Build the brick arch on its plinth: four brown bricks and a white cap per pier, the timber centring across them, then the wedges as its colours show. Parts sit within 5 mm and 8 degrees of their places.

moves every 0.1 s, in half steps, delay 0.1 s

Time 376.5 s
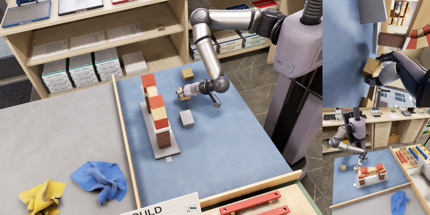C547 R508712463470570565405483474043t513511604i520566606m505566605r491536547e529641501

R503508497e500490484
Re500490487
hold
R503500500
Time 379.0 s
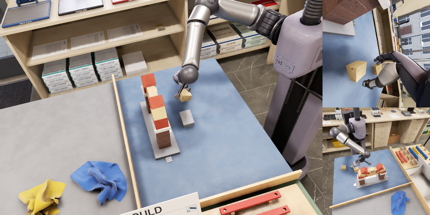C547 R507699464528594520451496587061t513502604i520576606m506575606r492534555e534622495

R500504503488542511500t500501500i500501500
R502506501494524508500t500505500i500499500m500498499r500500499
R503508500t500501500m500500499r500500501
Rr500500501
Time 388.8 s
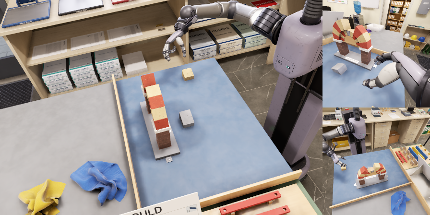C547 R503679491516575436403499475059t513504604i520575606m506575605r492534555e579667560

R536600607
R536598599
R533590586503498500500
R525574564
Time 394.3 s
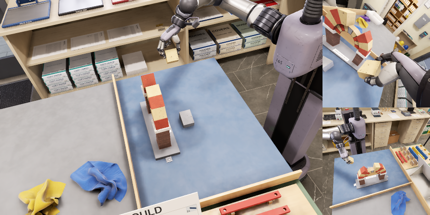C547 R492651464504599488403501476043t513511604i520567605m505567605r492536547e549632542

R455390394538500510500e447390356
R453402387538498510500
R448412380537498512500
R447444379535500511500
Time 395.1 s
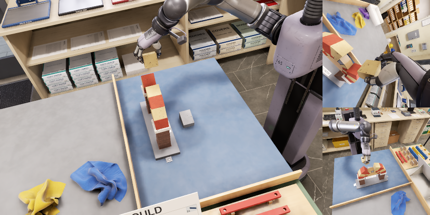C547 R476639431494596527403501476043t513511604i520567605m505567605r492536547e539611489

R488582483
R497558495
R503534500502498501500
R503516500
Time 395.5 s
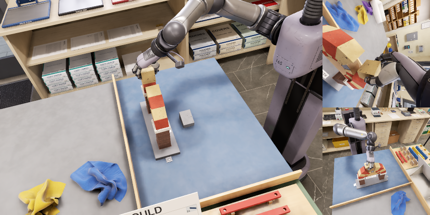C547 R474651429491594533403500475043t513511605i520567605m505567605r492536547e537615487

hold
hold
Rt500522495
hold
hold
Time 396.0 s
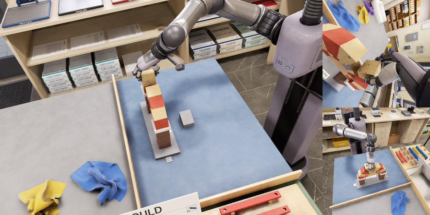C547 R474652429491594533403500475043t513511604i520567605m505567605r492536547e537616487

hold
hold
R507496501
hold
hold
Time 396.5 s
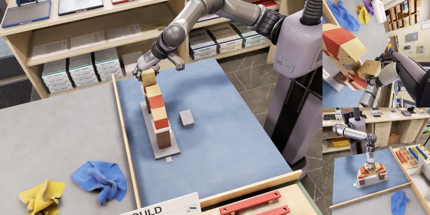C547 R474652429491594533403500475043t513512604i520567605m505567605r492536547e537616487

hold
hold
R504510501
R505524504
R505530504
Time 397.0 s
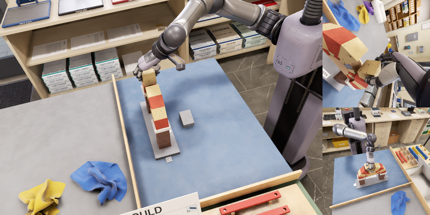C547 R474654430491594533403500475043t513512604i520567605m505567605r492536547e537616488

R503526503
R502516501
R503508500
hold
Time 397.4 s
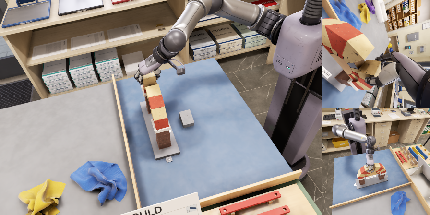C547 R474657430491594533403500475043t513512604i520567605m505567605r492536547e536617489

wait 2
Rt501517498i499491499m500491498
R503496500t500506500i500497500m500497500
R503494500t500499500i500501500m500501500
R503490500t500498500i500502500m500502500
R503470500t500498500i500504500m500503500
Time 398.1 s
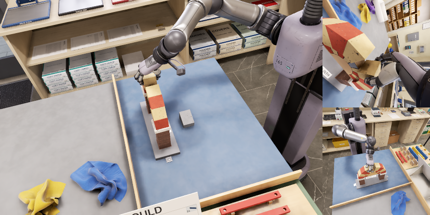C547 R474657430491594533403500475047t513509605i520568606m505568606r492536547e536617489

R506446499t500497500i500504500m500504500
R510416500498500499500t500494500i500506500m500506500r500499504e513478493
R520400504496500499500t500495500r500498505e516472503
R551418516485500496500t500497500r500498505e514470543
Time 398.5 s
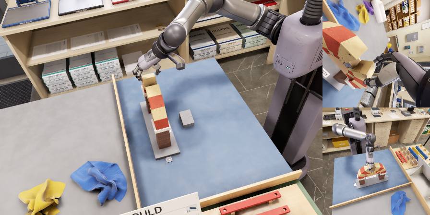C547 R475648430492594533403500475056t513505605i520573606m505573606r492535549e538613488

R582456529474500494500r500499505e510478588
R598512541464500491500e504504627
R596560547455500489500e500534642
R583600544452500486500e499560641
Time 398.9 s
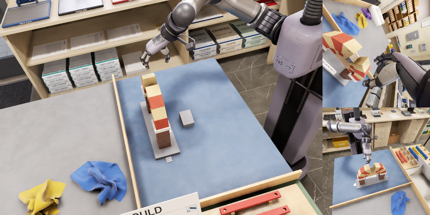C547 R487642435495598518403499475059t513503605i520575606m505575606r492533555e539613506

R568624537450500485500e502578631
R553636530450500485500e506588613
R544642523452500486500e513592601
R537644515452500486500e517590584
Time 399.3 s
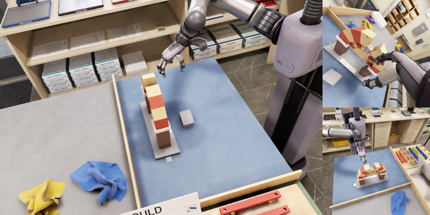C547 R499666440503599485403499475059t513503605i520575606m505575606r492533555e540626527

R531646507452500486500e518586566
R524638496455500486500e515574548
R520626488459500487500
R517600483471500492500
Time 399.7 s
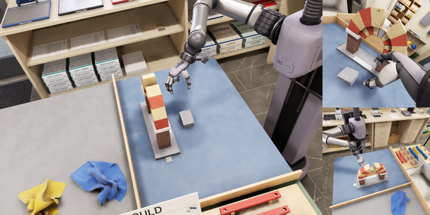C547 R503688440510592462403500475059t513503605i520575606m505575606r492533555e542640536

R514572480483500496500
R508544484
R504524488
hold
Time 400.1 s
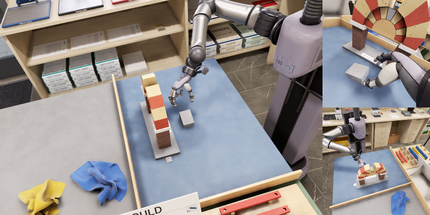C547 R505700437512587452403500475059t513503605i520575606m505575606r492533555e541643535

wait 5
R501500498
hold
hold
R503516490498500499500
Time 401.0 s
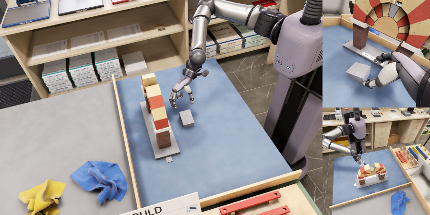C547 R505701437512587452403500475059t513503605i520575606m505575606r492533555e541643534

R505532481498498499500
R508548471
R509552466
R508546471
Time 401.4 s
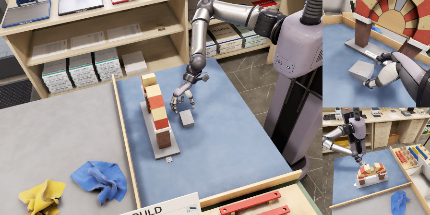C547 R506707433513587452403500474059t513503605i520575606m505575606r492533555e538645530

R506536477t500504500i500497500m500496500
R504522485t500512500i500489500m500488500
R505512491i500489500m500488500
Rt500511500i500489500m500487500
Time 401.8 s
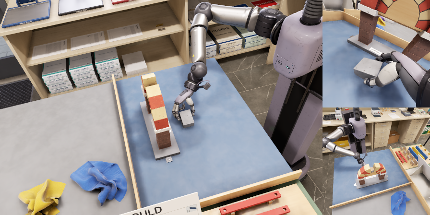C547 R506712430513586452403500474045t513510605i520567606m505567606r492533555e536647526

Rt500503500i500499500m500498499
Rt501512499i499496499m500495498r500501498
Rt501521496i499493498m499492496r500500497
Rt501522496i499491498m499490497
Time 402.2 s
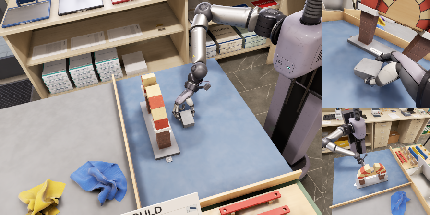C547 R507713430513586451403500474043t513511605i520567605m505567605r492534553e536647526

R501502498t501523495i499489498m500487497r500500498
Rm500487497r500500498
Rr500500498
Rr500500498
hold
Rr500501498
hold
R501490498
R501470498r500501499
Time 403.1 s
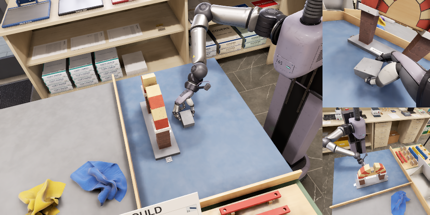C547 R507713430513586451403500474043t513511604i520567605m506566605r492535548e536647526

R500434497506500502500
R498394496516500505500
R499366494529500508500
R499356492545500511500e498414462
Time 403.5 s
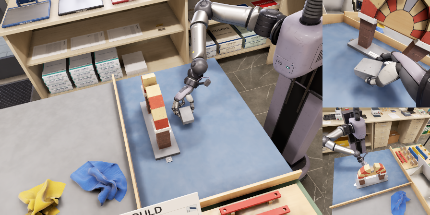C547 R506698430511590458403500475043t512511604i520566605m505566605r492535548e536639526

R499356489555500514500e495408439
R494356488561500517500e498406423
R493356487561500517500
R489356486563500515500
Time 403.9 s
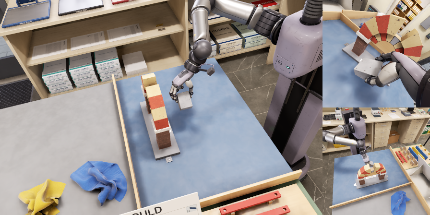C547 R504675429502600491403500475043t512511604i520566605m505566605r492535548e536623514

R484358485563500515500
R480360484561500517500e528424393
R472364480561500517500e531438389
R464368478561500517500e535450381
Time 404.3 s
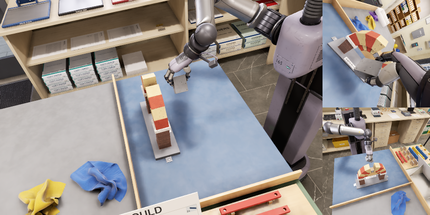C547 R500651428493596527403500475043t512511604i520566605m505566605r492535548e540610497

R446384474561500517500
R427404469561500517500
R413444468557500516500
R407490468554500516500
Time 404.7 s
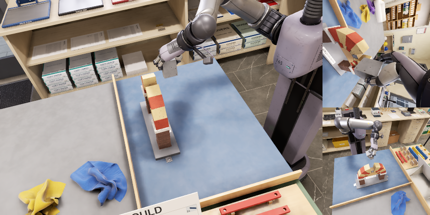C547 R490635425486582556403501475043t513511604i520566605m505566605r492535548e546607473

R421528474544500513500
R444546483528498510500
R471542492515498507500
R487530500
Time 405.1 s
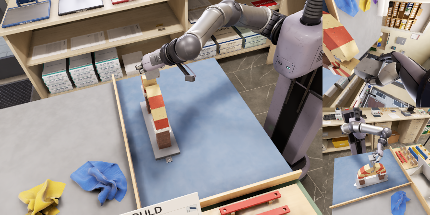C547 R477638421482566573403501475043t513511604i520566605m505566605r492535548e548617458

hold
R500506500
hold
R503500500
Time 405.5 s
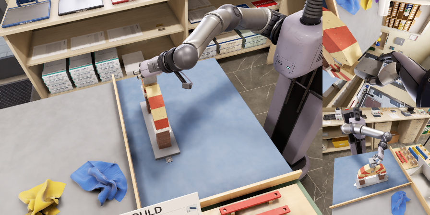C547 R476641421481564574403500475043t513511604i520566605m505566605r492535548e547618458

hold
hold
R504518501
R507540501e484510513
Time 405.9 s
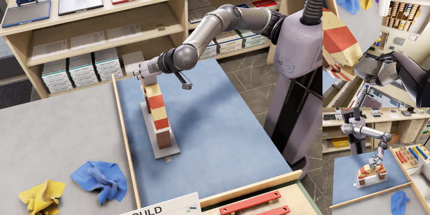C547 R476642421481564574403500475043t513511604i520566605m505566605r492535548e547618458

R507552501
R504550501
R503538500
R503528500
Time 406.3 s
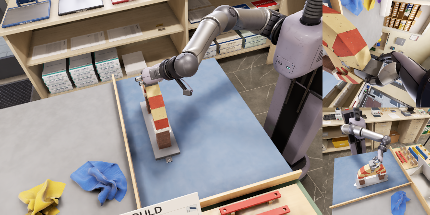C547 R476650421481564574403500475043t513511604i520566605m505566605r492535548e544620460

R503518500
R503510500
hold
hold
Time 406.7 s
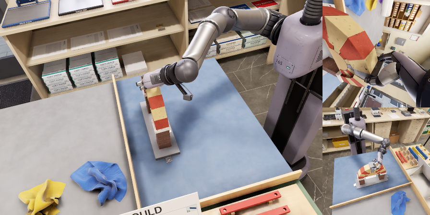C547 R476654421481564574403500475043t513511604i520566605m505566605r492535548e544621460

Rt501517497i499492499m500491498r500501499
R503496500t500506500i500497500m500497500r500500499
Rt500499500i500501500m500501500r500499500
R504490501t500498500i500502500m500502500r500499501
R503472503t500497500i500503500m500503500r500500501
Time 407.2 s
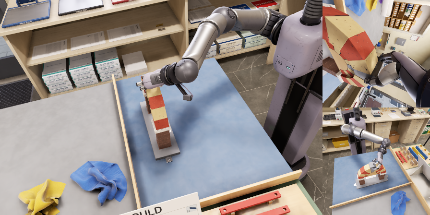C547 R476653421481564574403500475047t513509605i520568605m506568605r492535547e544621460

R504450501t500496500i500504500m500504500
R510426503498500499500t500494500i500507500m500507500r500499503
R521412506494500498500i500505500m500505500r500499505
R545420521477500494500t500498500e502440561
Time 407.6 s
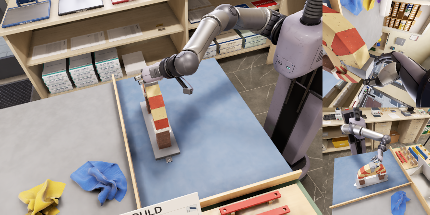C547 R478641421481566573403500475059t513503605i520575605m506575605r492534551e546617460

R572440535455500489500r500500504e489428615
R594462549440500485500r500500503e483432654
R605478555431502483500t500496500i500504500m500504500e487454668
R611492554430502482500t500488499i500512500m500513500e490478670
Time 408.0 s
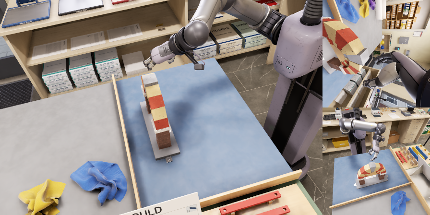C547 R491636427487585550403500475061t512503605i520576605m506576605r492534555e544606482

R610500551428502480500t500487499i500513499m500514500e493502667
R603508548433500481500
R591514543439500483500
R573518534455500486500
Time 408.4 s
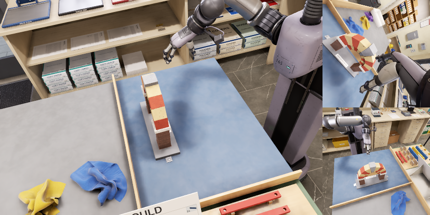C547 R510638436497600509403499475081t512490603i520587605m506590606r492534555e544607509

R556518523472502490500
R537514512487502494500
R522510505
R512504502498500499500
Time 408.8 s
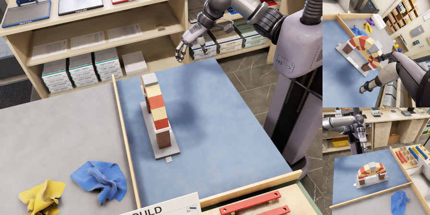C547 R516640438500600500403500475081t512490603i520587605m506590606r492534555e544610518

hold
hold
hold
hold
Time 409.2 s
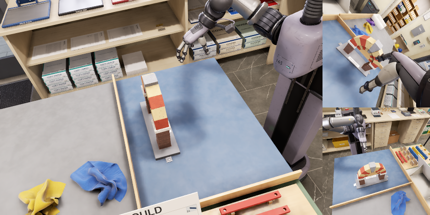C547 R516640438500600500403500475081t512490603i520587605m506590606r492534555e545610518

hold
hold
hold
hold
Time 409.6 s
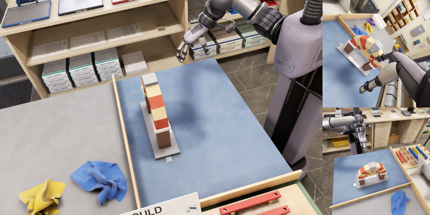C547 R516640438500600500403500475081t512490603i520587605m506590606r492534555e545610518

hold
hold
hold
hold
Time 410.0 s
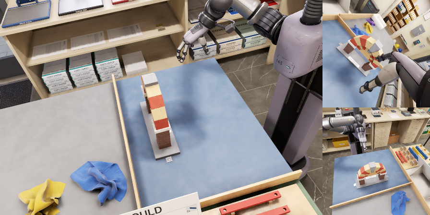C547 R516640438500600500403500475081t512490603i520587605m506590606r492534555e545610518

done
